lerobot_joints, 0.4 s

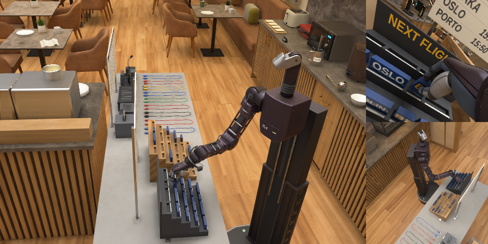R joints 13 12 -14 99 -13 -69 49, 547 -189 184, 24 4 -97, 85 -49 20, 8, tips 12 27 104, 20 48 106, 6 48 106, -8 36 47, -18 35 43. Torso joints 906. Base. Camera 1283 876 1379, -49 -68 -54, -82 56 4
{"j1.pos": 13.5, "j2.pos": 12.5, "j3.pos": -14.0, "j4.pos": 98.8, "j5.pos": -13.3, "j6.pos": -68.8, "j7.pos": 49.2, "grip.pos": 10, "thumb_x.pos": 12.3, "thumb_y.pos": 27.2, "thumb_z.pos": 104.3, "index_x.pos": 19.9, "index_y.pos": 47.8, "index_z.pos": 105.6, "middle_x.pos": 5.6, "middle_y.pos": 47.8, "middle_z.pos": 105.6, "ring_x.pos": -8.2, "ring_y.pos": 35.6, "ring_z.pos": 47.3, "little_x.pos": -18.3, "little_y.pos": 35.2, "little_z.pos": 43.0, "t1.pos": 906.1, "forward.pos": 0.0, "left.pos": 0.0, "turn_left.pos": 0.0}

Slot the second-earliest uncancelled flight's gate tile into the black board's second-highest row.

{"j1.pos": 14.0, "j2.pos": 12.2, "j3.pos": -14.8, "j4.pos": 96.1, "j5.pos": -14.9, "j6.pos": -68.3, "j7.pos": 48.9, "grip.pos": 0, "thumb_x.pos": 13.3, "thumb_y.pos": 36.5, "thumb_z.pos": 101.0, "index_x.pos": 19.2, "index_y.pos": 43.7, "index_z.pos": 103.9, "middle_x.pos": 5.2, "middle_y.pos": 43.0, "middle_z.pos": 103.6, "ring_x.pos": -8.3, "ring_y.pos": 34.9, "ring_z.pos": 47.9, "little_x.pos": -17.9, "little_y.pos": 34.9, "little_z.pos": 43.0, "t1.pos": 906.1, "forward.pos": 0.0, "left.pos": 0.0, "turn_left.pos": 0.0}
